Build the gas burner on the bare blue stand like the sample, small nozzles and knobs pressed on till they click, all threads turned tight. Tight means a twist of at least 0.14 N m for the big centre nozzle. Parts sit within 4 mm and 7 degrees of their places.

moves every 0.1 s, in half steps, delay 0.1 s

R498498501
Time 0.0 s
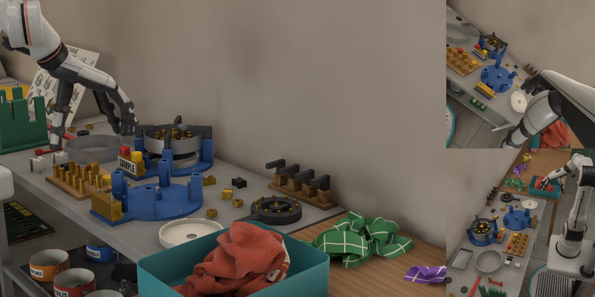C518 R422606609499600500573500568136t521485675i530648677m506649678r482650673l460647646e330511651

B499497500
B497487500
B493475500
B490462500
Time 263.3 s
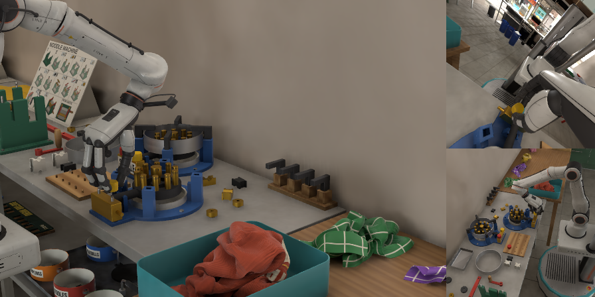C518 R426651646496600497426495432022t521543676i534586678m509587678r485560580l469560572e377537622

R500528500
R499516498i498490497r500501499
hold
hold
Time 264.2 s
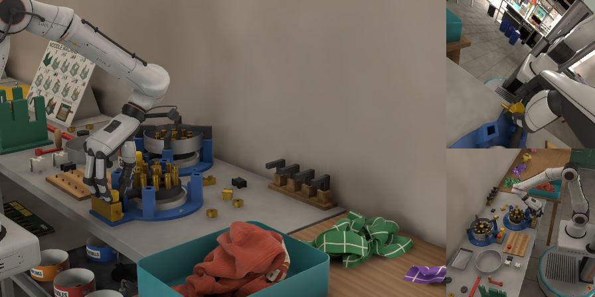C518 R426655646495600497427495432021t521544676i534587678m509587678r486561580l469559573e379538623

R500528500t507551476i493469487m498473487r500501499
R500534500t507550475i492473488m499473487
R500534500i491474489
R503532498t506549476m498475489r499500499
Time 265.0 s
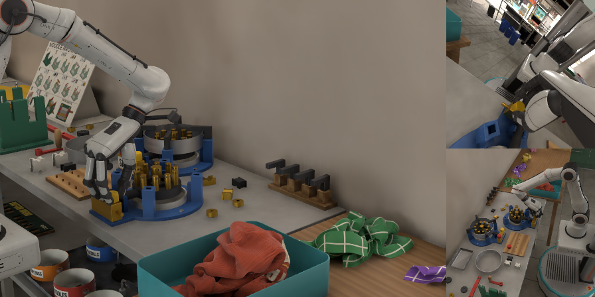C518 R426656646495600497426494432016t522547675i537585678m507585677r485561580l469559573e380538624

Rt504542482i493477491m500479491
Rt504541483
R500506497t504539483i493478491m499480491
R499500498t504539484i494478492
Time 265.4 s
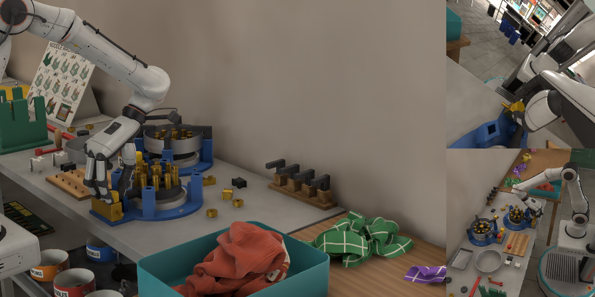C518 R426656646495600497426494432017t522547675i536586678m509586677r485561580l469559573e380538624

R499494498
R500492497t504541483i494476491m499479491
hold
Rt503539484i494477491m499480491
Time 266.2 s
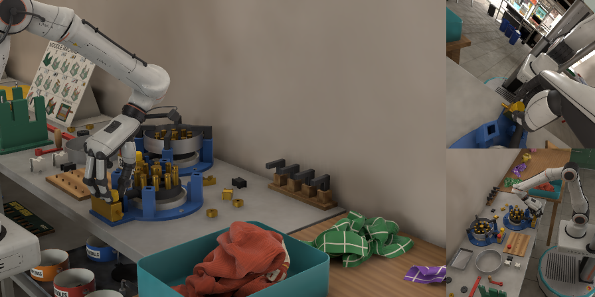C518 R426655646495600497427495432018t523547676i536586679m507586677r485561580l469559573e379538623

Rt500499500i500502500l500499500
Rt500499500i499502500m500502500l501500500
Rt500499500i499502500m500502500l501500500
Rt500495500i499506500m500506500r500499502l501499502
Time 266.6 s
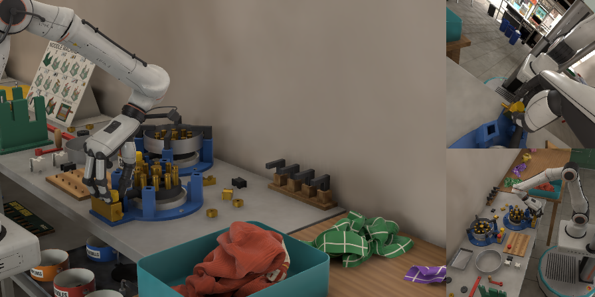C518 R426655646495600497427495432023t523544676i536589679m507588678r485561580l469559573e379538623

Rt499491500i499509499m501510500r500500505l500500504
Rt499494500i498507499r500498505l500499505
Ri499502499m501502500r501496506l501499504
R500494500t499500501i499499500m501499500r501497506l502496505
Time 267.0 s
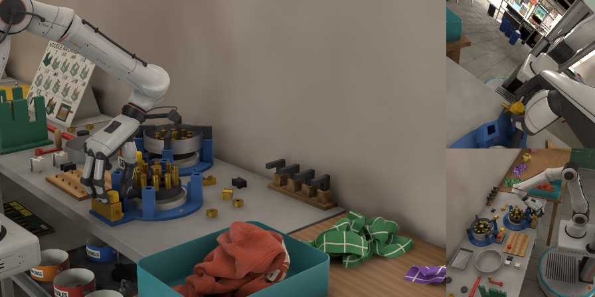C518 R426656646495600497427495432039t522537676i534598678m508598678r485559585l468558577e379538623

R500472500r500498505l502497505
R500454500l501498504
R500464500r500500503
Rl500501502
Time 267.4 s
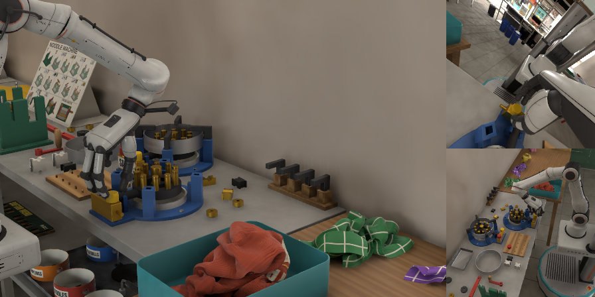C518 R427649646496600498427495432038t521537677i534596678m509596678r486556591l470555583e377536621

R499500498r500501502
Rt500504500i500497500m500498500
Rt500506500i500495500m500496500
Rt500506500i500495500m500496500
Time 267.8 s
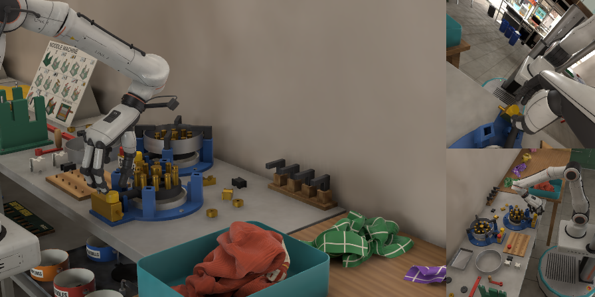C518 R427649646495600497427495432037t521538677i533596678m509596678r486557594l470556584e377536622

Rt500505500i500495500m500496500
Rt500505500i500495500m500496500
Rt500505500i500495500m500496500
Rt500505500i500495500m500496500
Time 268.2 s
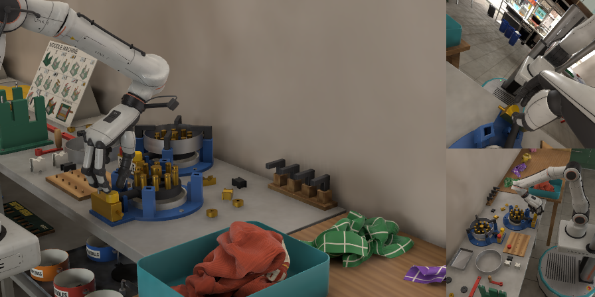C518 R426649646495600497427495432021t521546677i534588678m509590678r486557594l470556585e377536622

Rt500505500i500495500m500496500
Rt500505500i500495500m500496500
Rt500505500i500495500m500496500
Rt500505500i500495500m500496500
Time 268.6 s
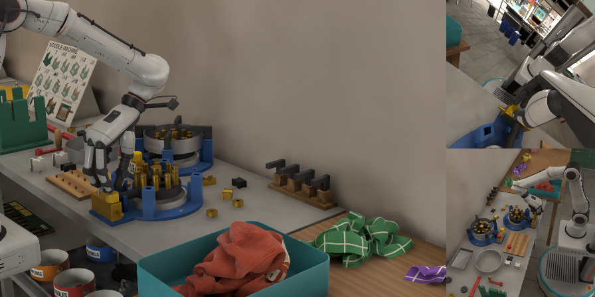C518 R426649646495600497427495432009t522552677i534582678m509584678r486557594l470556585e377536622

Rt500505500i500494500m500496501
Rt500505500i500494500m500496501
Rm500495500
R499502498m500494499
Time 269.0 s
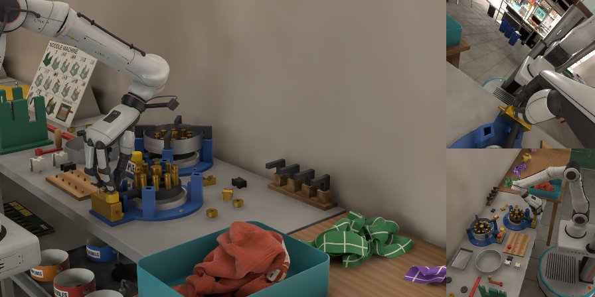C518 R426649646495600497427495432000t522558677i534575679m509579679r486557594l470556585e377536622

R499512498t500505499i499497499m500497499
R500524500t501514495i498493497m500495497r500501497l501500498
R500528500t502525490i497486495m499490495r500500496l501500496
R499538498t502520493i497488496m499493497r500500496
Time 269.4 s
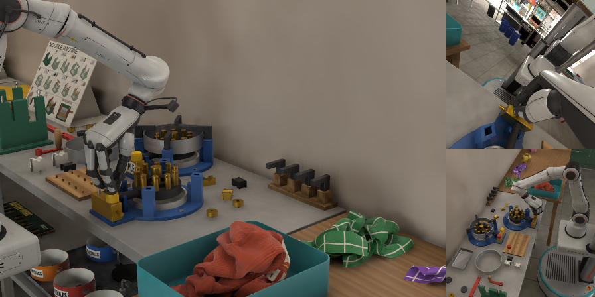C518 R427650646496600497426495433000t521560677i534574679m509574677r486557592l470556583e378537622

R499540498t501514495i498491497m500497499r500500496l500500496
R502538499t501510497i499494498m500501500r500501497l500501497
R502524499t501507497i499496498m500501500l500501499
R500512497r499501501l500500501
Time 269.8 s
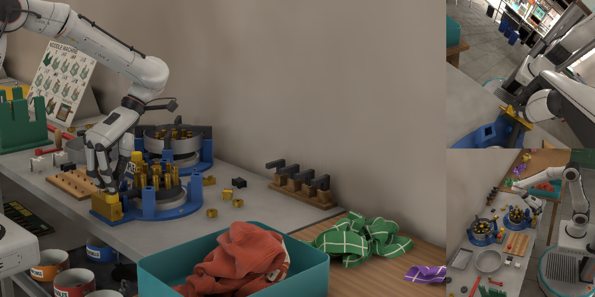C518 R426650646496600496426494433000t522559677i534573679m508573677r486558587l470556579e378537622

R500510497
Rt501508498l501500501
Rr500500501l501500501
hold
R499508498
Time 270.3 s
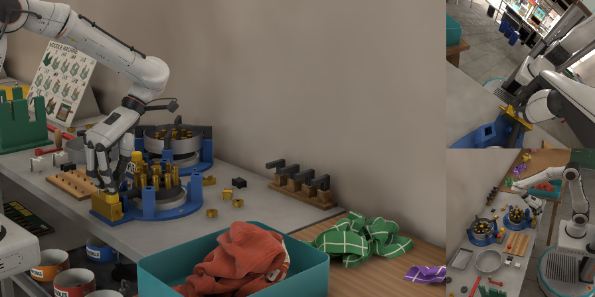C518 R426650646495600497426495433000t521559677i534574678m508574677r486558589l470556581e377537622

R499498498
R500486500t501507498
R496470505500498500500t500499499i500503500m501506500r500500501l500500501
R491460519500494500500t500484500i501516501m501517501r500500503l500500502
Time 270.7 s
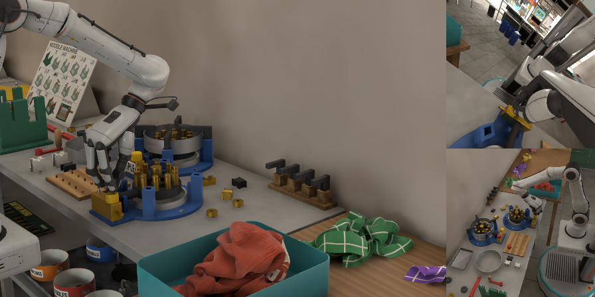C518 R426647647495600497427495432000t521560676i534574678m509575677r486558589l470556581e376536621

R478472549500484500500t500475500i501524500m500522501l500500503
R469490581500476500500t500477501i500521500m500518501r500500503
R462502595500472500500r500499502
R461502598500472500500t500496500l501499501
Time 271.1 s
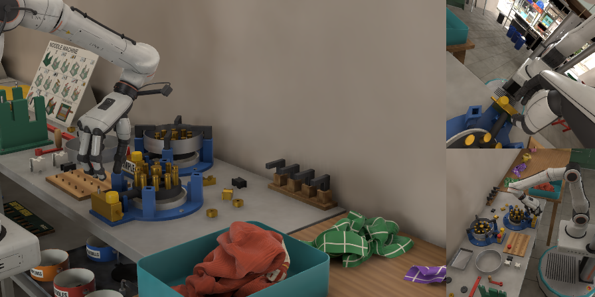C518 R421644662496600496438494421042t521535677i534598678m509599678r486558593l469556584e374537627

R460502599502472499500
R459504598502472499500
R459506595503472500500
R462506595503472500500
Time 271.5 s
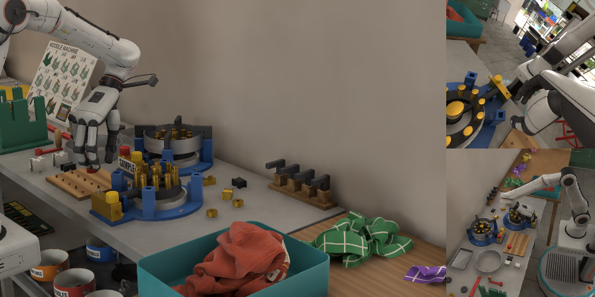C518 R412645683497600494456494410043t521534677i534599678m509599678r486557594l470555584e373541638

R462510595503472500500
R462516595503472500500
R462520595503472500500
R464522594503472500500
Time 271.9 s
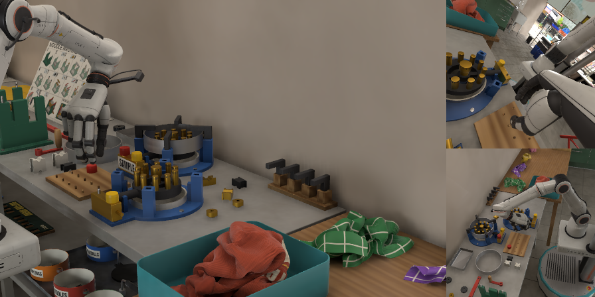C518 R404648704498600494476493403043t521534677i534599678m509599678r486557594l470555584e371548652

R464522594504472499500
R462522592504472499500
R464522589503472498500
R469524581502476499500
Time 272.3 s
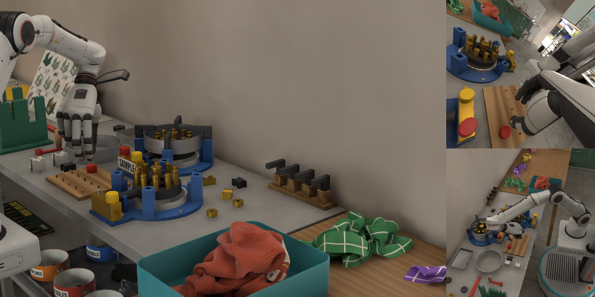C518 R396653724500600493497493400043t521534677i534599678m509599678r486557594l470555584e367559666

R479524554503484500500
R491524526504492499500
R499514506504496499500
R500506500
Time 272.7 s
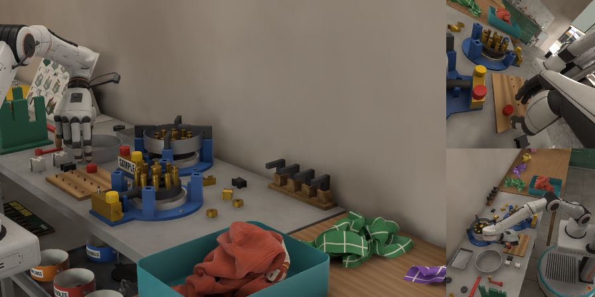C518 R393658732501600494505494400043t521534677i534599678m509599678r486557594l470555584e365565672

R502500499
hold
hold
hold
hold
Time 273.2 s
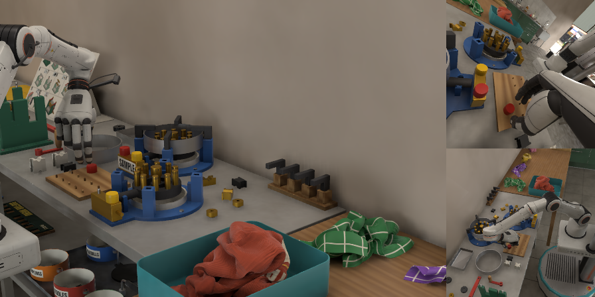C518 R393659732501600495505495400043t521534677i534599678m509599678r486557594l470555584e365565672

hold
R499498496
hold
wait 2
R513514498
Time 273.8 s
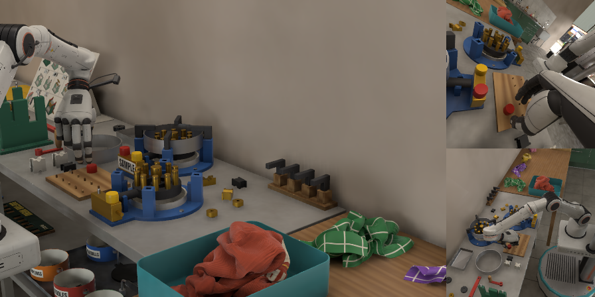C518 R393659732501600495505495400043t521534677i534599678m509599678r486557594l470555584e365565672

R525532497
R520540498
R506534498
R499520498
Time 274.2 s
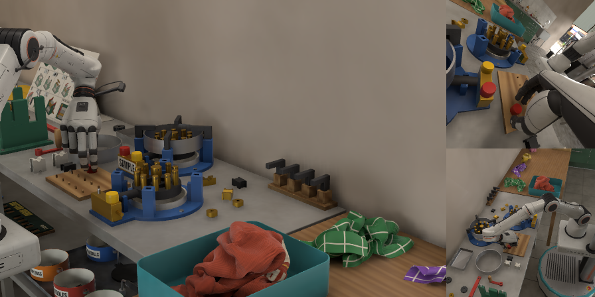C518 R396666732500600494505494400043t521534677i534599678m509599678r486557594l470555584e367568674

hold
Rt500499500
Rt500503500i500496500m500497500
Rt500508500i500491500m500492500
Rt500511500i500487500m500488500
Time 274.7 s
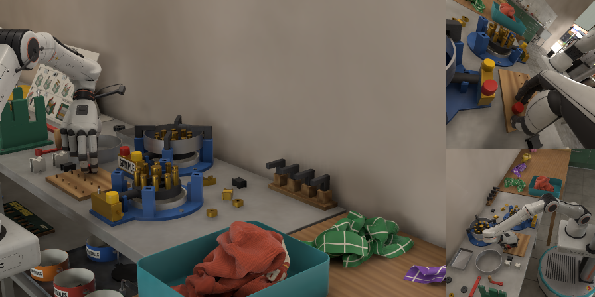C518 R396667732501600495505495400040t522536677i534597678m509598678r486557594l470555584e367568674

Rt500512500i500492500m500488500
Rt500504500i499493500m500495500
Rt500503499i499498499m500499499
Rt501510496i499495498m499497497r500501497l500501497
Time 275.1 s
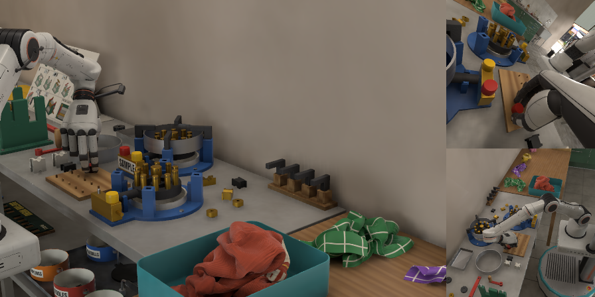C518 R396667732501600495505495400025t522542677i534587679m509588679r486557594l470555584e367568674

R499502496t501517495i499493497m499493497r500500496l501501496
Rt501518495i499492497m500493497r500500496
Ri498491497m500492497r500500496l501501496
Rr500500496
